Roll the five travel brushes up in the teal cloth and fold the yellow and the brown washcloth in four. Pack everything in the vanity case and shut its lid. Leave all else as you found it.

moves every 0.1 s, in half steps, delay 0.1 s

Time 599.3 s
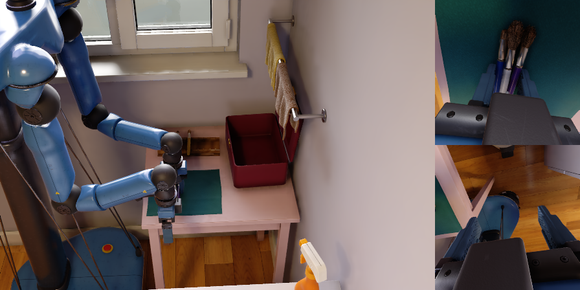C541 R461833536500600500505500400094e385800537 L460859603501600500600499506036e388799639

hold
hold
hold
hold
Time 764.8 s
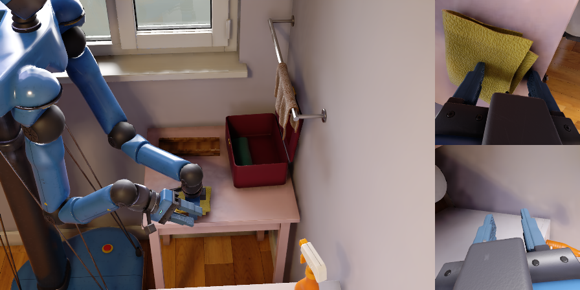C541 R485799518586550506550413503043e374815541 L477857580498596527506527404065e416800614

L498502509
L500502508501500502492
L498504509
L498504509502500499492
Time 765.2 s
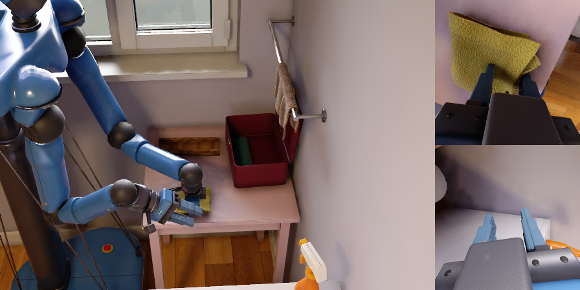C541 R485799518586550506550413503043e374815541 L477857582498596528506528404040e415801614

L499502511504500499500
L499500511506500500491
L499502511509500502500
L500502506511500501492
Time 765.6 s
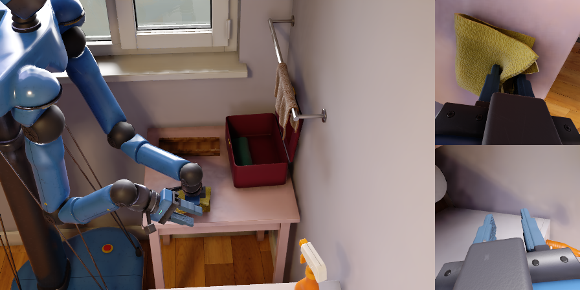C541 R485799518586550506550413503043e374815541 L477857584498595531506531405024e415801615

L500500506
hold
hold
L501504502500500500491
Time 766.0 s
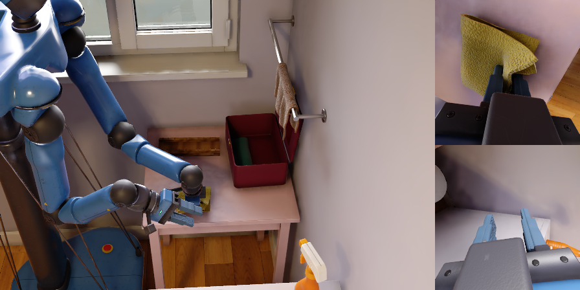C541 R485799518586550506550413503043e374815541 L477857585498593535506536407018e416801614

hold
hold
L500502500500500500493
R502500499 L500502500500500500493
